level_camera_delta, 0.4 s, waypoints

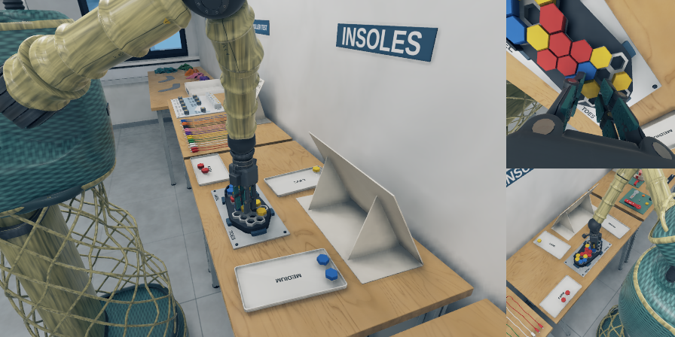R -51 570 817, -1 100 -1, 75 0 -66, 29. Base. Camera 641, -2 47 88, 100 4 0

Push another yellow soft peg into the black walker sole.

R500501500500500499512 B500500500
